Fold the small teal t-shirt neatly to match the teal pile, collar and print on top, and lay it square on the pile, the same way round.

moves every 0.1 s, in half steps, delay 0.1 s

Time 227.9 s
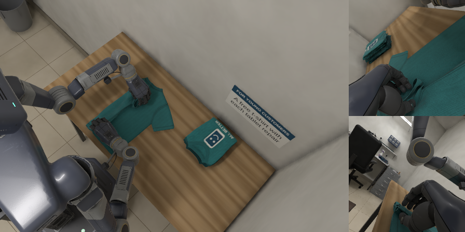C567 R445833368454577544445436553015t515533624i521563625m504563625r488565622l472567609e476797259 L490835408503600497430504572023t515472625i521434626m504434625r487434622l473431609e414794384

Rt501505499i500497500m500498500r500493500l500493500 Lt501493499i500504499m500501500r500506500l500506500
Rt500501500i500498500m500499500r500498500l500499500 Lt501487497i500507498m500502499l500506500
Rt501508498i500497499m500498499r500497500l500497500 Lt501484495i500508497m500503499r500505500l500505500
Rt500500501i500499500m500498500r500501500l500501500 Lt501486495i500507498m500503499
Rt501509497i500496499m500497499r500497500l500496500 Lt502483492i500509497m500505498
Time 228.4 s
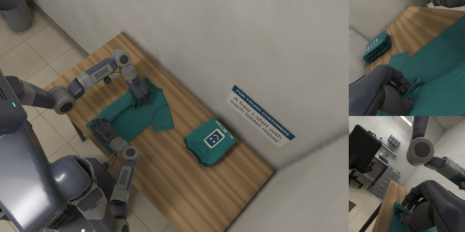C567 R445833368454577544445436553010t516536623i521561624m504561625r488560622l472562609e476797259 L490835408503600497430504572002t516457621i521443623m504437624r487440622l473438609e414794384

Rt502520492i499489497m500494498r500497500 Lt502484493i500509497m500505498l500501500
Rt503527487i499485494m500492497r500496500l501496500 Lt502487494m500504499r500501500l500501500
Rt503523488i499487494m500493497 L499500498t502484493i499512496m500503500l500502500
Rt503523488i500484494m500494498r500498500l500498500 Lt503479489i499516494m500505499r500502500
Rt503521489i500484494 Lt503480490r500502500l500502500
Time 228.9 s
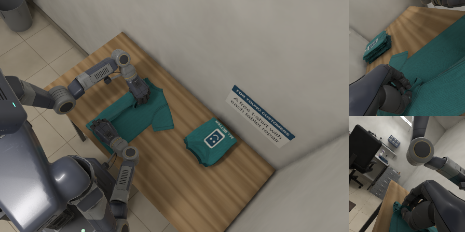C567 R445833368454577544445436553000t516545620i520559624m504556623r488557622l473558609e476797259 L490835408503600497430504572000t516454620i521441624m504442623r487441622l472440609e414794384

Rt503523487i499482493m501494498r500498500l500498500 L497498499t504479489i498518493m500505499r500503500l500502500
Rt503524487i498481493m501494498r500497500l500498500 Lt504479488i497519492m501506498l500502500
Rt503522488 Lt504480489r500502500l500502500
Rt504524487i499480492m500493498l500498500 Lt505479488i499521492m501506498r500502500l500502500
Rt504527485i498479491m500492497r500498499l500498500 Lt505477487i499522491m500507497l500502500
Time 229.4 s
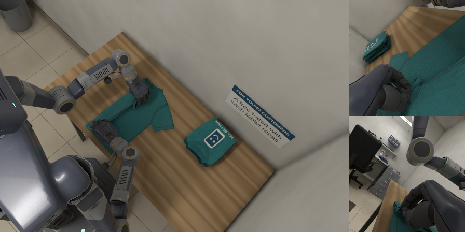C567 R445833368454577544445436553000t515546620i521558625m504554623r488553622l472555609e476797259 L490835408503600497430504572000t515450619i521441625m504443624r487445622l472443609e414794384

Rt505527484 Lm500508497
Rt505527484i501478490m501492496 Lt504478487r500502499l500502500
Rt504527484i499477490m501491496r500499500l500499500 Li492512494m501509496r500502499l500502500
Lm501510496r500502500
L499498498i493514493
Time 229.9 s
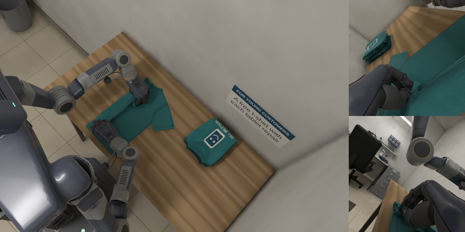C567 R445833368454577544445436553000t515548620i520558625m503554624r488552621l472553609e476797259 L490835408503600497430504572000t515444617i524448624m504443624r487447621l472446609e414794384

Rm502491496r500499500l500499500 Li497517492r500501500
Li497518492
Lt505482489r500501500l500501500
Rt505527484i502476489
Lm501511495r500501500
Lt505482488i496518491
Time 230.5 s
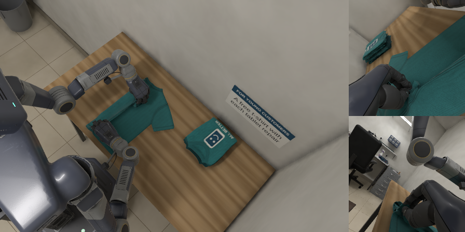C567 R445833368454577544445436553000t516548620i519559626m504554624r488551621l472552609e476797259 L490835408503600497430504572000t515443617i523448625m503443625r487448622l472447609e414794384

Ri499475489m501491496r500499500
Rm501491496l501499500
Lt505482488
hold
Rr500499500
Rt502527483m501491495
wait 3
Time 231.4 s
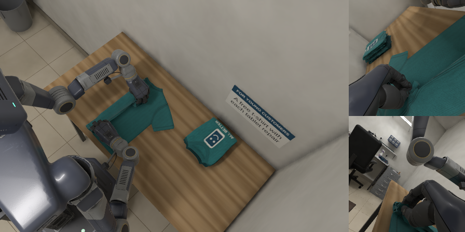C567 R445833368454577544445436553000t518549621i523558626m505553624r487549622l473551609e476797259 L490835408503600497430504572000t514443617i523449624m503443625r487449622l472447609e414794384

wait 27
R497498499499500498500 L497494502
R497494502498500497500 L495490503497500499500
R495492503495500496500 L495486503
R495492503495500496500 L493486504499498498500
R495492503497500495500 L491484505498498497500
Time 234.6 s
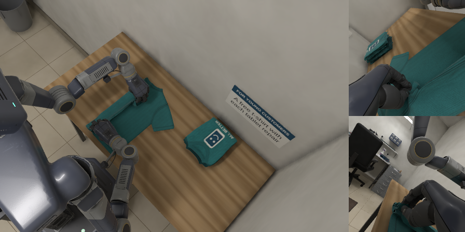C567 R445832368456579542443439555000t518549621i523558626m505553624r487549622l473551609e478796259 L489833409504600496430505571000t514443617i523449624m503443625r487449622l472447609e414794384

R493490504497500495500 L491482505
R492490502494500494500 L490480506496498498500
R493492504493500492500 L489480509496498498500
R490490506493500492500 L487480510496498498500
R488488507494500494500 L486478512496498498500
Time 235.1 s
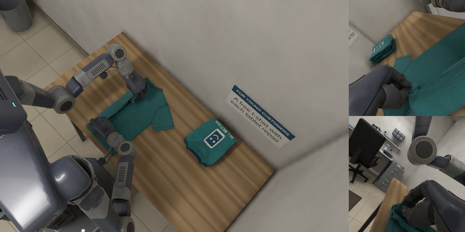C567 R443830370461584537439446558000t518549621i523558626m505553624r487549622l473551609e482795261 L486827411506600493429510569000t514443617i523449624m503443625r487449622l472447609e413794385

R488488507493500492500 L483478514496498498500
R487488510493500492500 L481476515496498498500
R485490511493500492500 L479476516495498496500
R484490512491500492500 L478478517495496496500
R485490513491500492500 L476480518496496498500
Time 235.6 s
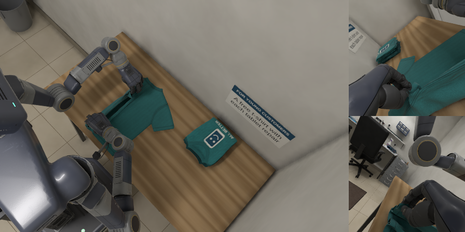C567 R440827373468590530435456562000t518549621i523558626m505553624r487549622l473551609e487795266 L481821416510599489427515567000t514443617i523449624m503443625r487449622l472447609e412795387

R482488513492500491500 L475480521496498498500
R480490514492500491500 L475480524495498496500
R481492515492500491500 L474484522495498496500
R487494510 L483490514
R494498501499502498500 L493496504
